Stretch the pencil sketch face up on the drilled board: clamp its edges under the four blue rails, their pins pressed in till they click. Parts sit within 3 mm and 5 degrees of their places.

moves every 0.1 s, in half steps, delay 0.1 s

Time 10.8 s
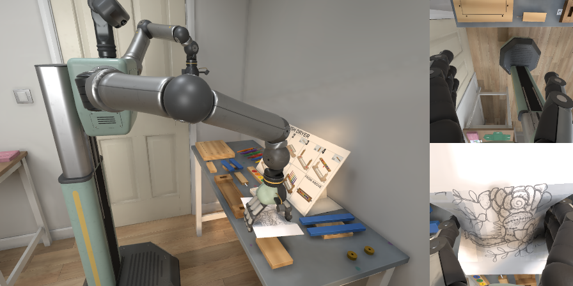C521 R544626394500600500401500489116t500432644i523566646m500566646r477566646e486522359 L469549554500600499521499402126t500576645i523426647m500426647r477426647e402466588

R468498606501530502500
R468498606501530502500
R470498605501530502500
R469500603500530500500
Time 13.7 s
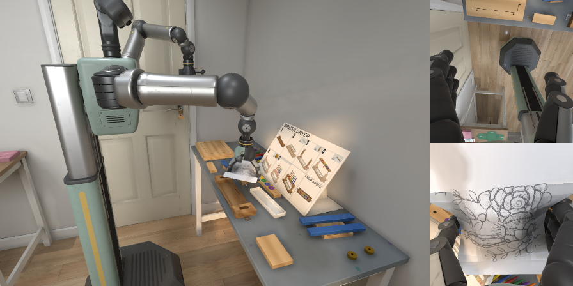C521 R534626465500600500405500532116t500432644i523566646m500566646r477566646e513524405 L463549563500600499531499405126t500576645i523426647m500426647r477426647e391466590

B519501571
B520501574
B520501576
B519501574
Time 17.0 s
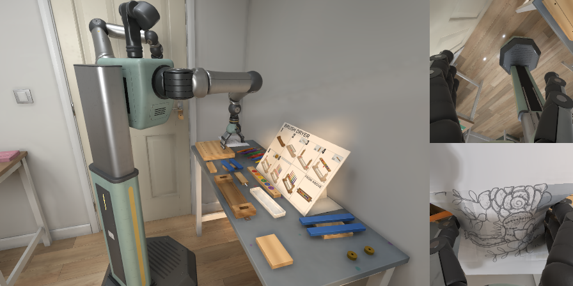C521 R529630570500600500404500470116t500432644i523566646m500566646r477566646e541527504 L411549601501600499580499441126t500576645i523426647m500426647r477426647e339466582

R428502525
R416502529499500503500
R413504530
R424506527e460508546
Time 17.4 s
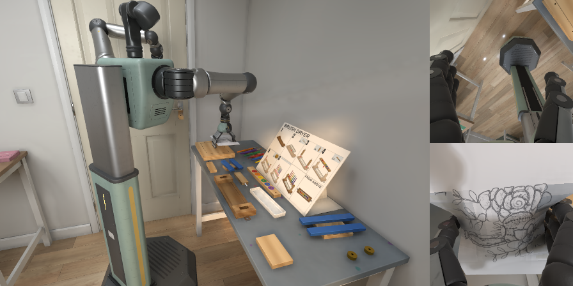C521 R516631575500600500404500471116t500432644i523566646m500566646r477566646e535529512 L411549601501600499580499441126t500576645i523426647m500426647r477426647e339466582

R439510520501500502500e466506536
R461514512e476512525
R480518505
R494516501
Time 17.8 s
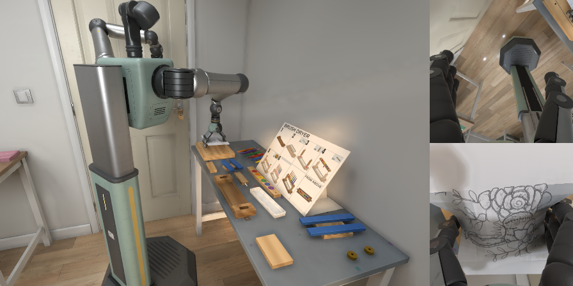C521 R501633581498600500404498471116t500432644i523566646m500566646r477566646e528531520 L411549601501600499580499441126t500576645i523426647m500426647r477426647e339466582

R499512498
R498506496
Rt500503500r500499500
R501504497t500502500i500499500m500499500
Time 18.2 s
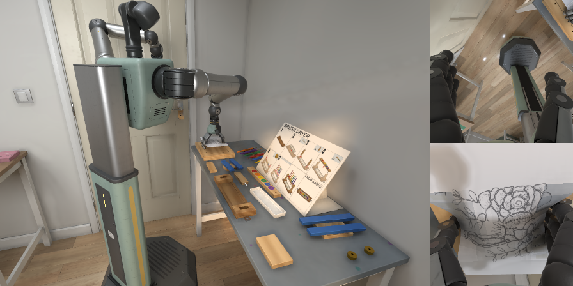C521 R500636582499600500404499471117t500431644i523566646m500566646r477566646e527533521 L411549601501600499580499441126t500576645i523426647m500426647r477426647e339466582

R501504497499500503500t500501500i500501500m500501500r500501500
Rt500500501
Ri500501500m500501500
Rt500501501r500500501
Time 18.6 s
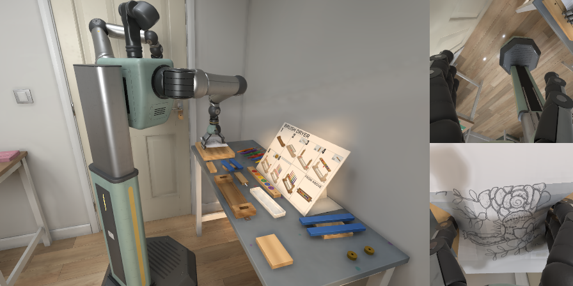C521 R499636582499600500404499471121t500429643i523568646m500568646r477568646e527533521 L411549601501600499580499441126t500576645i523426647m500426647r477426647e339466582

Rt500501502i500502501m500502501r500502501
Rt500498502i500506501m500505501r500505501
hold
Rt500502503
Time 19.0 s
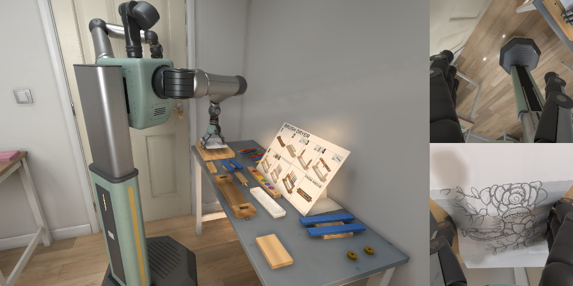C521 R499637582499600500404499471126t500423643i523574645m500574645r477574646e527533521 L411549601501600499580499441126t500576645i523426647m500426647r477426647e339466582

Rt500505504i500497502
R502496495t500506504m500497502r500497502
R502494495t500503501i500500499m500501500r500500499
Rt500497498i500504497m500504497r500504497
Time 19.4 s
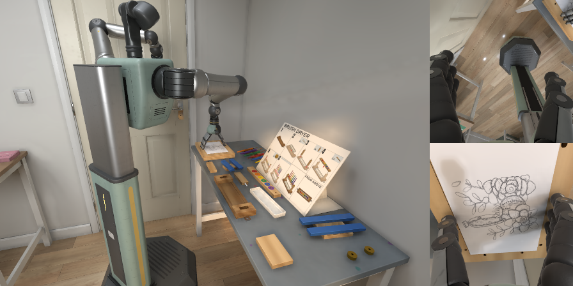C521 R499636582499600500404499471126t500421644i523575646m500575646r477575647e527533521 L411549601501600499580499441126t500576645i523426647m500426647r477426647e339466582

Rt500492494i500508495m500508495r500508495
Rt500491493r500508495
R499498498i500505497
Rt500497498
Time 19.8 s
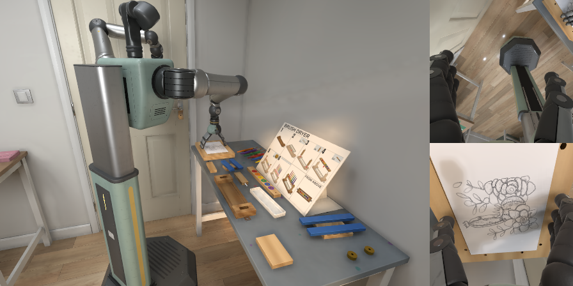C521 R500636582498600500404498471126t500418641i523581643m500581643r477581643e527533521 L411549601501600499580499441126t500576645i523426647m500426647r477426647e339466582

hold
hold
hold
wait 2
R501476497
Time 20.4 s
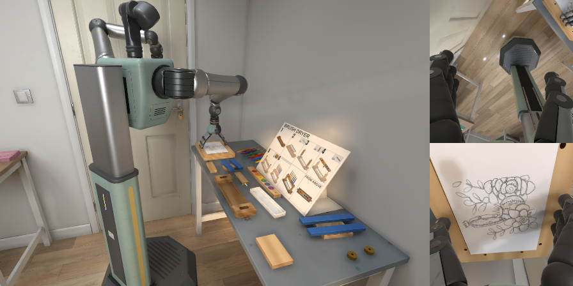C521 R499636582498600499404498471126t500415639i523583641m500583642r477583641e527533521 L411549601501600499580499441126t500576645i523426647m500426647r477426647e339466582

R503452492
R509444472e524462480
R518450445500498500500t500501501i500498501m500497502r500499501e536448463 Le505500502
R530468415499496498500t500505503i500495503m500493504r500495503e551460440
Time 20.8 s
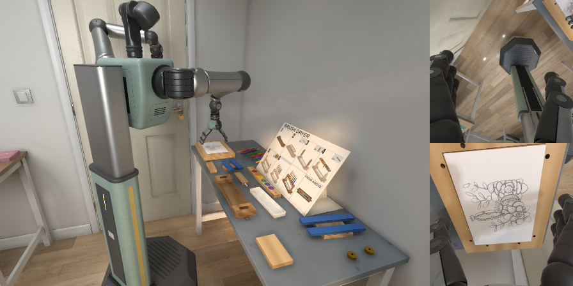C521 R501627578498600500404498471126t500415639i523583641m500583642r477583641e530527518 L411549601501600499580499441126t500576645i523426647m500426647r477426647e339466582

R537488392499494498500t500508505i500492505m500490504r500492505e562478420
R540500379500494500500t500511505i500490504m500489503r500489504
R541500381500494500500t500511504i500489503m500489502r500489503
R542500378499494498500t500509502i500490502m500490501r500490502
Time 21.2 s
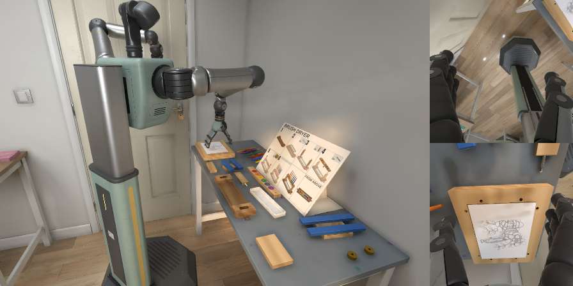C521 R508624554499600500406499467126t500424644i523574646m500571646r477574646e543521501 L411549601501600499580499441126t500576645i523426647m500426647r477426647e339465582

R540498384499494498500i500490500m500490500r500491500
R538500385500494500500t500503500i500490500m500490500r500490500e530498391
R537500387500494500500t500505500i500489500m500490500r500489500e522498388
R534504400499496498500t500508500i500490500m500489500r500489500e514502398
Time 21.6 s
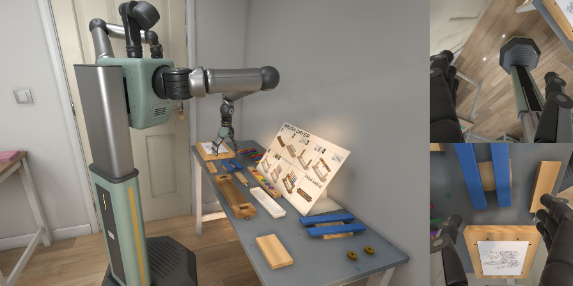C521 R517624529499600500407500463110t500431645i523560647m500558647r477561647e552521476 L411549601501600499580499441126t500576645i523426647m500426647r477426647e339466582

R528510418499496498500t500510500i500489500m500489500r500489500
R518518449t500510500i500489500m500489500r500489500
R508526474t500510499i500489500m500489500r500489500
R502520490t500510499i500489500m500489500r500489500
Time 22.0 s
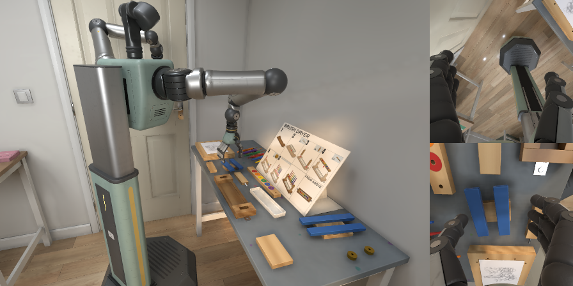C521 R522627514500600500408500460086t500441646i523547647m500545647r477547647e554522457 L412549601501600499580499441126t500576645i523426647m500426647r477426647e339466582

Rt500510499i500488500m500488500r500489500
Rt500510500i500488500m500488500r500488500
R497498499t500511500i500488500m500494500r500488500
Rt500511500i500495500m500495500r500495500
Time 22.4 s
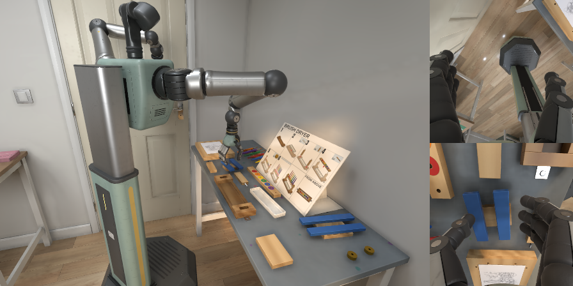C521 R523629513500600500408500460061t500452645i523533647m500531647r477534647e554524456 L412549601501600499580499441126t500576645i523426647m500426647r477426647e339466582

Rt500510500i500495500m500496500r500495500
Rt500511500
Rt500511500r500497500
Rt500505499i500496499m500496499r500496499
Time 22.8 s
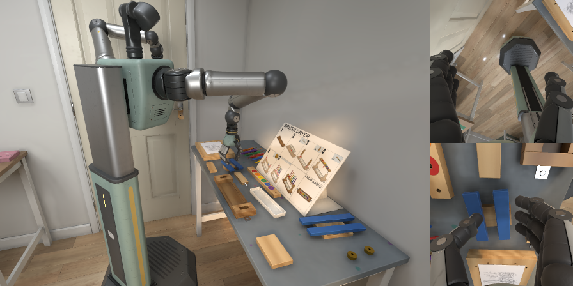C521 R522629513500600500408500460045t500464645i523527647m500527647r477528647e554524457 L412549601501600499580499441126t500576645i523426647m500426647r477426647e339466582

Rt500517495i500490497m500490497r500490497
Rt500502500i500501500m500501500r500500501
Rt500503500i500501500m500501500r500500501
Rt500497502i500505501m500505501r500505501
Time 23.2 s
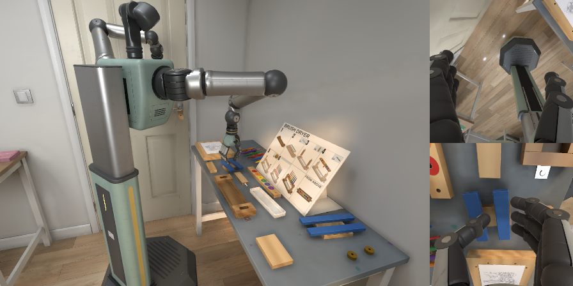C521 R522629513500600500408500460029t500475643i523522645m500522645r477522645e554524457 L412549601501600499580499441126t500576645i523426647m500426647r477426647e339466582

hold
Rr500502500
hold
hold
R492508511
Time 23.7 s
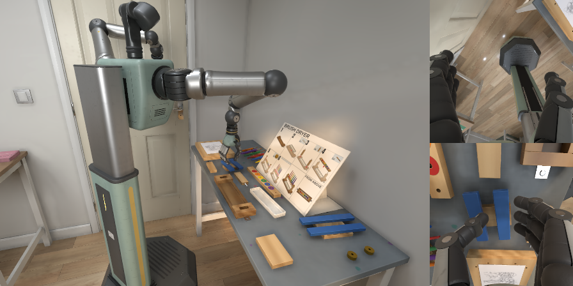C521 R522629513500600500408500460037t500472645i523526646m500526646r477526647e554524457 L412549601501600499580499441126t500576645i523426647m500426647r477426647e339466582

R486520522500498500500
R486526527
R488528526
R491524518
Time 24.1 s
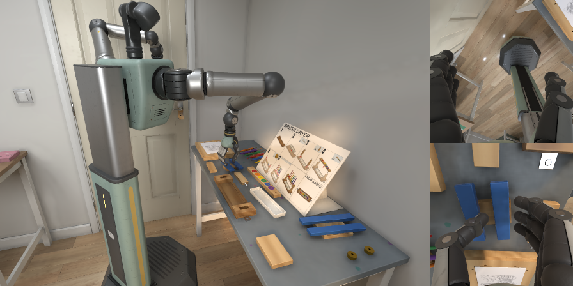C521 R520634518500600500409500460037t500472645i523526646m500526646r477526647e554525463 L412549601501600499580499441126t500576645i523426647m500426647r477426647e339466582

R493520508
R495518504
R495516504
R496508502
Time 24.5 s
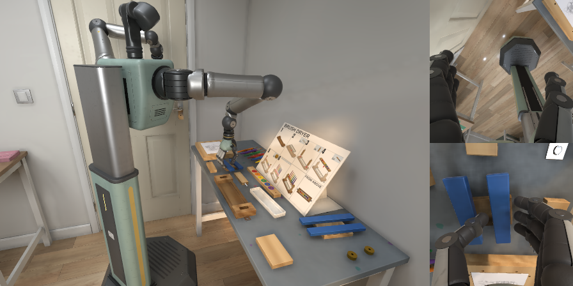C521 R519639520500600500409500460037t500472645i523526646m500526646r477526647e553528468 L411549601501600499580499441126t500576645i523426647m500426647r477426647e339466582

hold
hold
Rt500504500i500497500m500497500r500497500
Rt500507500i500494500m500494500r500493500
Rt500507500i500491500m500491500r500495500
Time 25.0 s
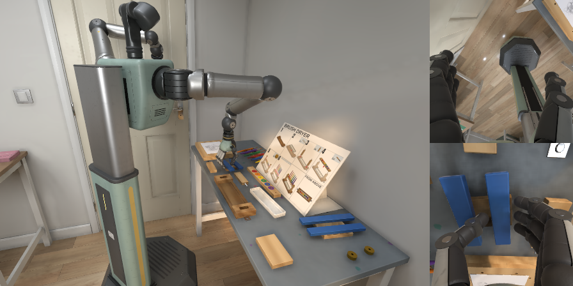C521 R519639521500600500409500460036t500472645i523526646m500526646r477526647e553529468 L412549601501600499580499441126t500576645i523426647m500426647r477426647e339466582

Ri500496500m500496500r500495500
Ri500496500m500496500r500495500
Rt500503499i500499500m500499500r500499500
Rt500509497i500496499m500496499r500497499
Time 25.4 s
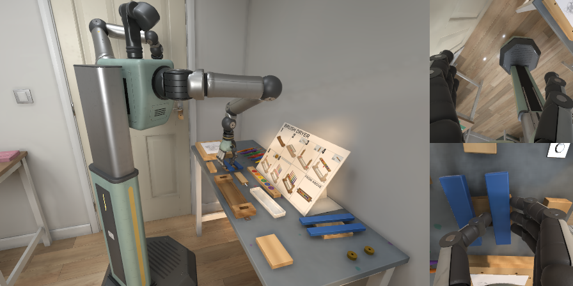C521 R519639521500600500409500460025t500477645i523520646m500520647r477520647e553529468 L412549601501600499580499441126t500576645i523426647m500426647r477426647e339466582

Rt500514495i500494498m500493498r500495498
Rt500516494i500492497m500492497r500493497
Rm500491497r500492497
hold
